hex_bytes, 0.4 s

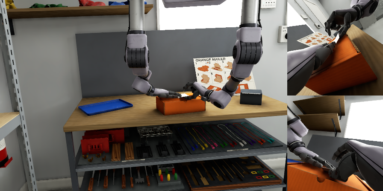R 226 307 1294, -67 45 59, -9 -84 54, 31, tips 14 21 123, 22 67 125, 5 67 125, -11 40 65, -27 38 58. L 123 388 1319, 31 94 15, -85 35 -39, 30, tips 56 -104 74, 30 -143 97, 5 -154 101, -20 -145 97, -44 -122 85. Base. Camera 1214, -1 23 97, 100 4 0

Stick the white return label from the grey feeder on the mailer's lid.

8487B4791800800800B2080E821815800800800800800800800800800800800800800800800800800800D8E80080080080B7EC7F880080080080282081B800800800800800800
